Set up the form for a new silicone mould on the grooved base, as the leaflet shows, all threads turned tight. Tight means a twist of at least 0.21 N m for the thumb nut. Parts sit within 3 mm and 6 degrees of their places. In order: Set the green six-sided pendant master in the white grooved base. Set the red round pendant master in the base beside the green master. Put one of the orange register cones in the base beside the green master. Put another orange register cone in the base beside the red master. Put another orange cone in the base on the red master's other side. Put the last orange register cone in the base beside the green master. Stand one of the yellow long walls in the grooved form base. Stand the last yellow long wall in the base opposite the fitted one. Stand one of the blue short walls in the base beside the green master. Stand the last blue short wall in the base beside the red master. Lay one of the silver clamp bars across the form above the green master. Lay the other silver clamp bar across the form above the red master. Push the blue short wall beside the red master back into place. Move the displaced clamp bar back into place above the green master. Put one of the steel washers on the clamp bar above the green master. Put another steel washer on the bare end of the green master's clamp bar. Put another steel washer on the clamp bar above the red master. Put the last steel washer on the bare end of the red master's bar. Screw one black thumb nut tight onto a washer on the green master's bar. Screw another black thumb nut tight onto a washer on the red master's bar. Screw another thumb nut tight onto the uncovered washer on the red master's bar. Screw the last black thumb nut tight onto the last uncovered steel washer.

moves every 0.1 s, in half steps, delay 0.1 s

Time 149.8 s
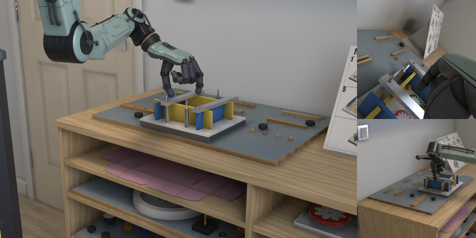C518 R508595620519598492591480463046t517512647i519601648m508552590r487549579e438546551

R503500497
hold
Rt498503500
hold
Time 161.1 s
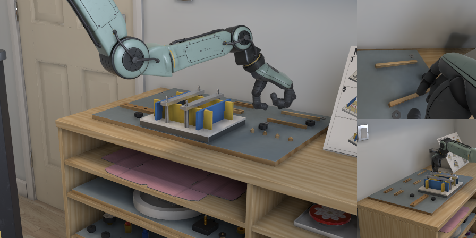C518 R574608613500599513600499507016t522532629i523580630m508553590r487548580e471558553

Re506536502
Re506536502
Re507536504
Re507536504
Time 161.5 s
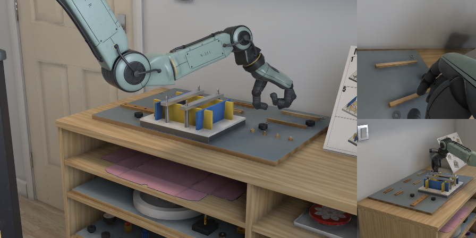C518 R574608613500599513600499507016t522532629i523580630m508553590r487548580e472566554

Re509536505
Re509534505
Re509532505
Re511532506
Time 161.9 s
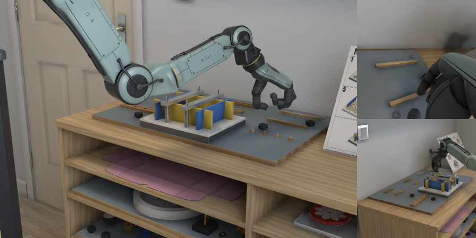C518 R574608613500599513600499507016t522532629i523580630m508553590r487548580e473572554

Re511532506
Re511532506
Re511532506
Re513532506
